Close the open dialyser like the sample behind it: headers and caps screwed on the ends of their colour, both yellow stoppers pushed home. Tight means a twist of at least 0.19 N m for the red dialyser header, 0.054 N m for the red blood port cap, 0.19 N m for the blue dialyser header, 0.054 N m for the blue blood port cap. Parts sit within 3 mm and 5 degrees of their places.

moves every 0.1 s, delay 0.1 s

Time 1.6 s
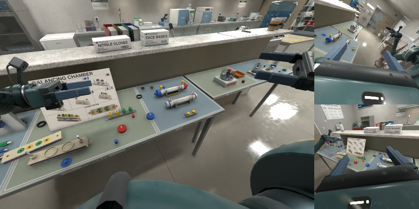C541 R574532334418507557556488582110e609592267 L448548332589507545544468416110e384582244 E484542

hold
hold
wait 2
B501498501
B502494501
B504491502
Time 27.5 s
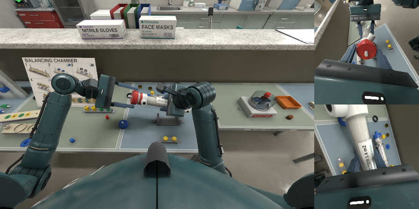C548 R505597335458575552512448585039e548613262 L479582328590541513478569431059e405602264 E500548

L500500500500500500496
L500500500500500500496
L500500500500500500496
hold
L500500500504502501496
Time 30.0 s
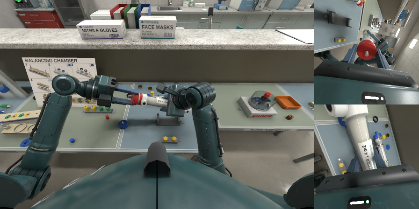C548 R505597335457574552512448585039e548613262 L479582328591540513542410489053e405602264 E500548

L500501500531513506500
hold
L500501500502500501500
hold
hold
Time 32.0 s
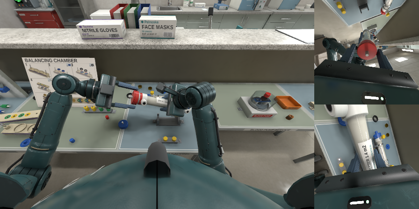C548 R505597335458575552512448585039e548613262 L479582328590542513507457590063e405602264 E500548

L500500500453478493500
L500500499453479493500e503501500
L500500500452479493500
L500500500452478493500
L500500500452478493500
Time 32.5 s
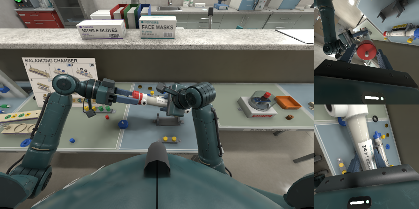C548 R505597335458575552512448585039e548613262 L479582328590542513468544584063e406602264 E500548

L500500500452478493500
L500500500452479493500
L500500500452479492500e503502500
L500500500452478493500
L500500500452478493500
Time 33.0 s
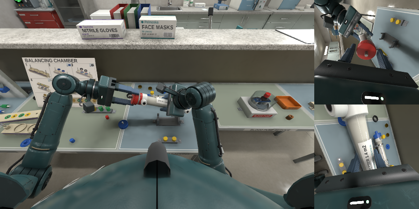C548 R505597335458575552512448585039e548613262 L479582328590541513458591499063e406602264 E500548

L500500500453478493500
L500500500456480493496
L500500500472488496500
L500500500491496499496
hold
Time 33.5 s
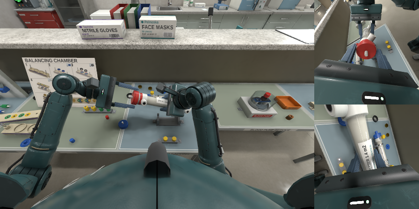C548 R505597335458575552512448585039e548613262 L479582328590542513478568429055e406602265 E500548

L500500499500500500496
hold
L500500500500500500496
hold
L500500500504502500496
L500500500523510503505e503502500
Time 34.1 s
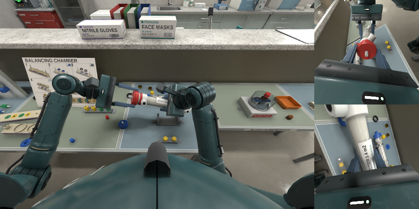C548 R505597335458575552512448585039e548613262 L479582328590542513479568430053e406602264 E500548

L500500499542519506500
L500500499550523508500
L500500499553524508500
L500501500553524509500
L500501500552524509500e501499502
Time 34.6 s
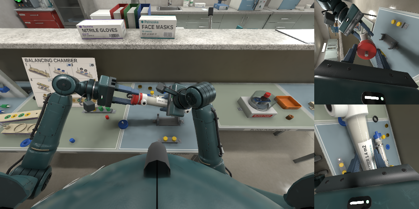C548 R505597335458574552512448585039e548613262 L479582328590541514458590513053e406602264 E500548

L500501500552524509500
L500501500552524509500
L500501500553523509500
L500500500553523509500
L500500500554523509500e501500500
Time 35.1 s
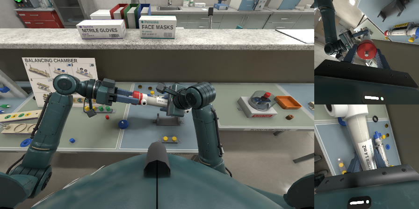C548 R505597335458574552512448585039e548613262 L479582328591541512476525594053e406602264 E500548

L500500500553523508500
L500501500553523508500
L500501500553523508500
L500500500552523508500
L500500500553523508500
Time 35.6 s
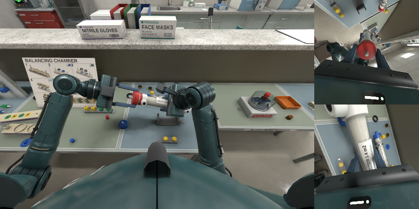C548 R505597335458575552512448585039e548613262 L480582328590541513521432570053e405602264 E500548

L500500499553524508500e501502500
L500500499553524508500
L500500500553524509500
L500501500548522508500
L499501500530514505500
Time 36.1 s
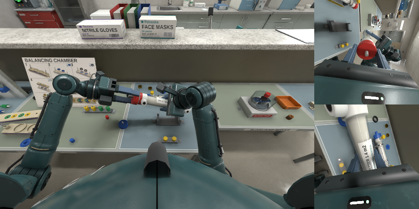C548 R505597335457574552512448585039e548613262 L480582328590541513543415469053e405602264 E500548

hold
hold
hold
L500500500500500502510
hold
hold
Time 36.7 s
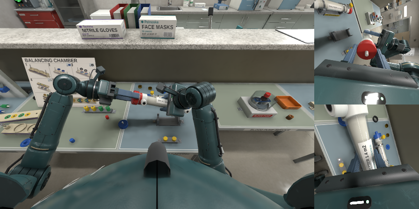C548 R505597335457574552512448585039e548613262 L480582328590541512542423451055e405602265 E500548

hold
L500500500488494498500
L500500500467485495500
L500500500453478493500e503502499
L500500500449477492500
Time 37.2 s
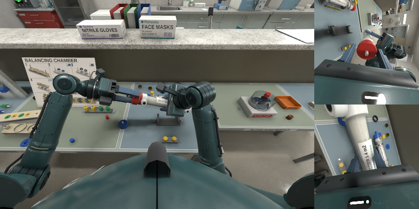C548 R505597335458575552512448585039e548613262 L480582328590542513543413476063e405601265 E500548

L500500499448477492500
L500500500447476493500
L500500500448476493500
L500500500448476492500e502501500
L500500500447476492500
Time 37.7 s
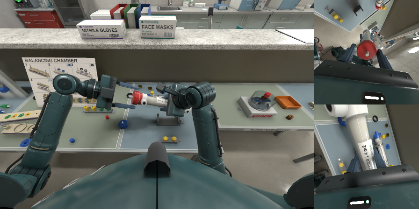C548 R505597335458575552512448585039e548613262 L480582328590542513519436575063e405602265 E500548

L500500500448477492500
L500500500448476492500
L500500500448476492500e502501500
L500500500447476492500
L500500500447477492500
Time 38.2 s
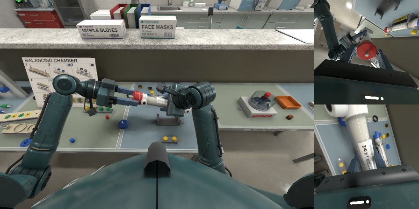C548 R505597335458575552512448585039e548613262 L480582328590542513473530592063e406602264 E500548

L500500500447477492500
L500500500448476492500e502501500
L500500500447476492500
L500500499448477492500
L500500500448476493500
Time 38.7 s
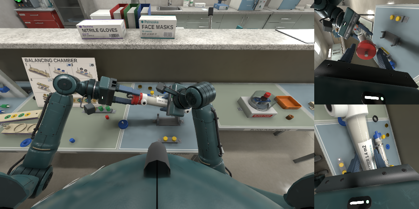C548 R505597335458575552512448585039e548613262 L480582328590541513458590506063e406602264 E500548

L500500500448476493500e503501500
L500499500460482494496
L500500500481492497500
L500500500495498499496
hold
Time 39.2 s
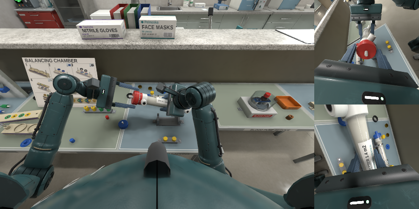C548 R505597335458575552512448585039e548613262 L479582328590542513478568430059e407603265 E500548

L500500499500500500496
hold
L500500500501500500496
L500500500
L500500500511505502496
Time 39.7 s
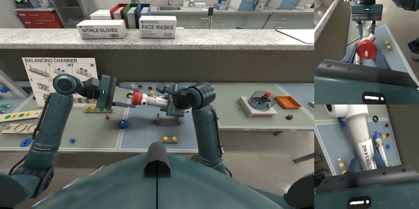C548 R505597335458575552512448585039e548613262 L480582328590542513479568430053e407603264 E500548

L500500500532515505505
L500500499546521507500
L500500499550523508500
L500501499550523508500
L500501500550523508500e501500501
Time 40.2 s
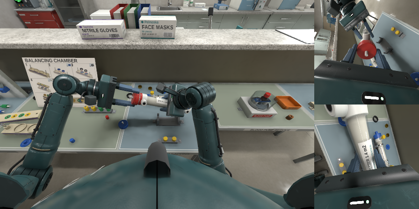C548 R505597335457574552512448585039e548613262 L480582328590541513460591489053e406602264 E500548

L500501500550523509500
L500501500550523509500
L500501500551523509500
L500501500551522508500
L500500500551522508500e501501500
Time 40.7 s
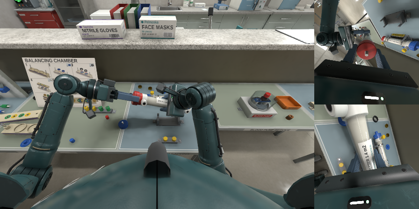C548 R505597335458574552512448585039e548613262 L480582328590541512467548581053e406602265 E500548

L500500500551522508500
L500500500551522508500
L500500500551522508500
L500500500551522508500
L500501500550522508500
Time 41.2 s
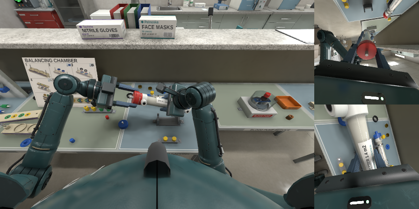C548 R505597335458575552512448585039e548613262 L480582328590541513508455589053e406602265 E500548

L500501500550523508500e501501500
L500501500551523508500
L500501499546521507500
L500501499538517506500
L500500500528513505500
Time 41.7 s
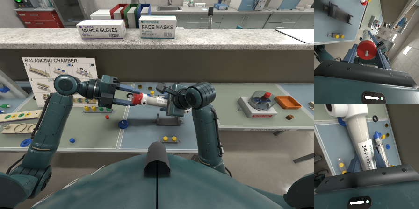C548 R505597335458574552512448585039e548613262 L480582328590541513540409508053e406602264 E500548

L500500500521510505500
L500501500514506504500
L500501499507503502500
hold
hold
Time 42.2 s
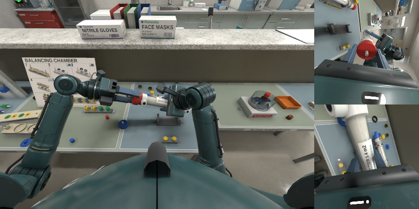C548 R505597335458574552512447584039e548613261 L480582328590541513543414471053e405602264 E500548

L500500500501500501512
hold
hold
hold
L498499500
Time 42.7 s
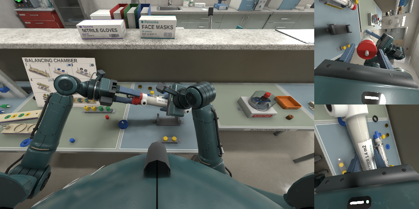C548 R505597335458575552512448585039e548613262 L480583328590541513543415470065e405602264 E500548

L490496499
L480492497499500501496
L467488496491496503500
L457487497481491505496
L456501503470483508496e476480500
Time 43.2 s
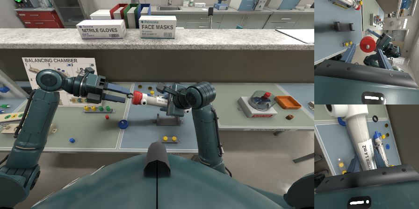C548 R505597335458575552512448585039e548613262 L469578327588546513547414480059e400598263 E500548

L459517510461476511496
L468528514459471512496
L475532515460468513496
L479532515462465513496
L480531514465463514496
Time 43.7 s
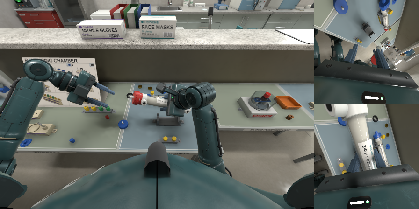C548 R505597335458575552512448585039e548613262 L450590333569572511551442564049e389588265 E500548

L480531514468460514496
L481530514471458514496
L481530514474455515495e509500513
L480530514478454516500e512502513
L479531515482453515500
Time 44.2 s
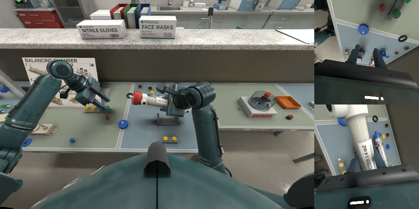C548 R505597335458575552512448585039e548613262 L439607340537593507487498599040e391585272 E500548

L477533516484451516500
L476534517488453516500
L478534517493457515500
L481528514496467512500
L486520510498479507500
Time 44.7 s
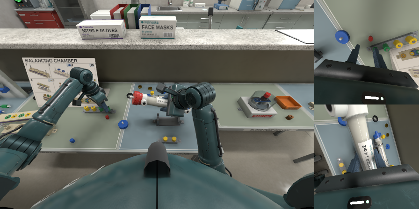C548 R505597335458575552512448585039e548613262 L426626349504600501416503554040e399587279 E500548

L493511506500490503500
L499503502501497501500
L500500500
hold
L500502499
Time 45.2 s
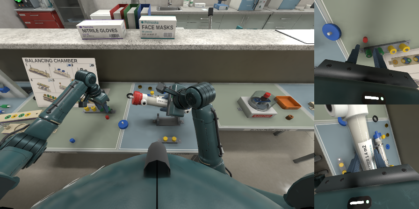C548 R505597335458575552512448585039e548613262 L423630351499600501409498541040e401588281 E500548

L501510497
L501520495
L501528495499500499500
L501530497
L500525499
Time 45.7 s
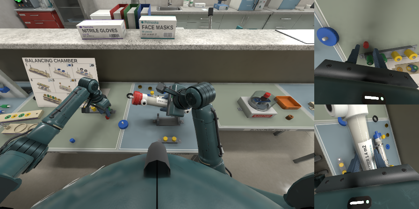C548 R505597335458575552512448585039e548613262 L424639349500600500409500541040e402590278 E500548

L500516500
L501508499
hold
hold
hold
hold
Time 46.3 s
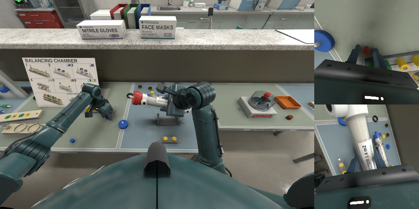C548 R505597335458575552512448585039e548613262 L424646349500600500409500541040e403592277 E500548

hold
L499499501
L499499501500500499496
hold
L500500500500500500496
L501500500500500500496
L501500500500500500496
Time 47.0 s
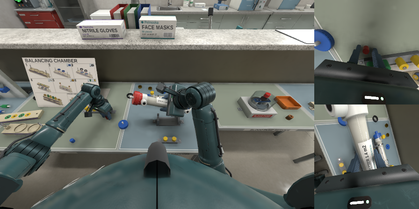C548 R505597335458575552512448585039e548613262 L424645349500600500409500541032e403592277 E500548

L500500500500500500496
L500500500500500500496
L500500500500500500496
L500500500500500500496
L500500500500500500496
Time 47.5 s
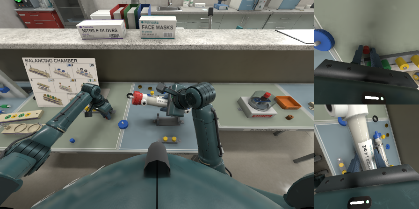C548 R505597335458575552512448585039e548613262 L424645349500600500409500541023e403592277 E500548

L500500500500500500496
L500500500500500500496
L500500500500500500496
hold
L500498500500500500496
L500489500
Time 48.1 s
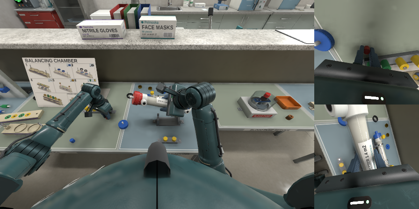C548 R505597335458575552512448585039e548613262 L424645349500600500409500541017e403592277 E500548

L501477499500498499500
L505463497499486493500
L509453494499472487500
L514452489497461482500e489497493
L519453486493454477500e478490490
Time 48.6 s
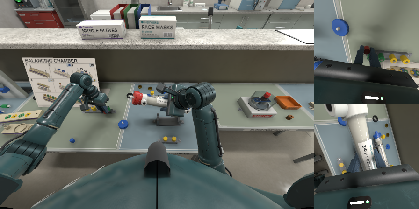C548 R505597335458575552512448585039e548613262 L427627348514599502402513513017e401591277 E500548

L522456484488453475500e476487489
L523459484485453474500e483494486
L524463483481455474500e494505486
L523463483477457474500e501511487
L522463483473460474500e496505487
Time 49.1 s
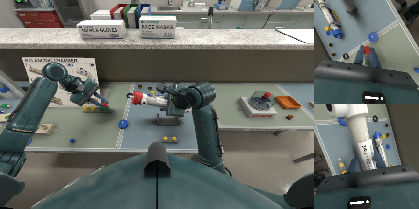C548 R505597335458575552512448585039e548613262 L439604339553585507444541429017e392588270 E500548

L522463483470463473500e495503486
L523460483467465473500e500508487
L524458482465468473500
L527458481465474474500
L530462483468480477500
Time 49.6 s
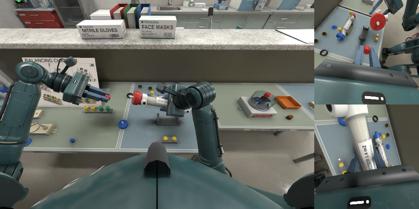C548 R505597335458575552512448585039e548613262 L452582330582555511517496401017e392592263 E500548

L529479490478487484500
L524497497488494492500
L513503500495498497500
L504501501
hold
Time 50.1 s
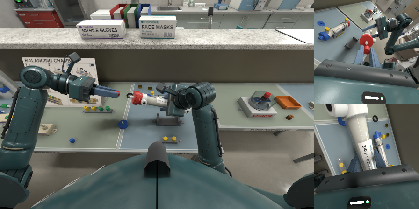C548 R505597335458575552512448585039e548613262 L464575326590541512528463411017e396597262 E500548

L500500500
L501501500
L507504501498498500500
L514507502495497499500
L518508502496498499500
L517508502498499500500
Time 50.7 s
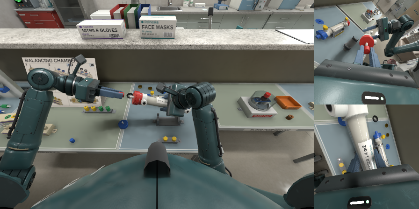C548 R505597335458575552512448585039e548613262 L468577327590541513530459414017e398598262 E500548

L513506501
L508504501
L506503501
L505503501
L504502500
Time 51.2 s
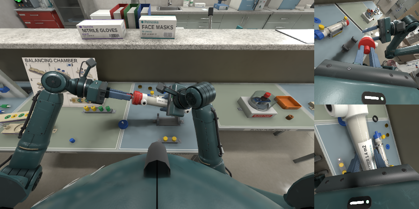C548 R505597335458575552512448585039e548613262 L474580327590541513531459414017e401599263 E500548

L502501500
hold
hold
L501500500522510503500
L501500500545520506500e505503500
L501500500552523507500
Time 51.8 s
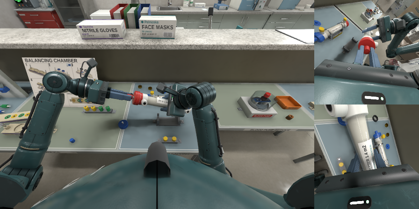C548 R505597335458575552512448585039e548613262 L474580327590541512526471408017e401599264 E500548

L501501500552523508500
L501501500553523508500
L501501499553524508500
L501501499553524508500e504503501
L501501499554524508500
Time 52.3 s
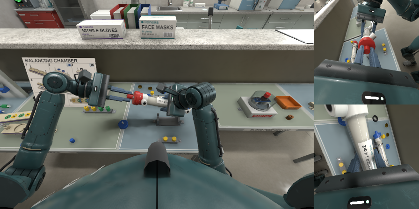C548 R505597335458575552512448585039e548613262 L474580328590541513482563425017e402600263 E500548

L501500500553524508500
L501500500553524508500
L501501500553524508500
L501501499553523508500
L500501499553523509500e504502500
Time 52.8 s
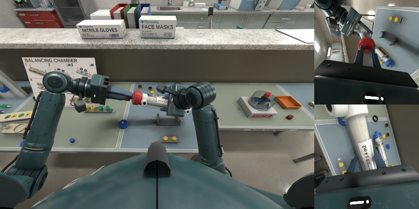C548 R505597335458575552512448585039e548613262 L474580328591541513458587525017e404601264 E500548

L500501499553523509500
L501501500552523508500
L501501500552523508500
L500500500552523508500
L500500500553524509500
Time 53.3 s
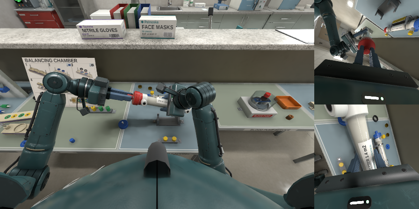C548 R505597335458575552512448585039e548613262 L474580327591541513480514597017e405602263 E500548

L500501500553523509500e503501501
L500501500553523508500
L500500500552523508500
L500500500552524508500
L500500500552524508500
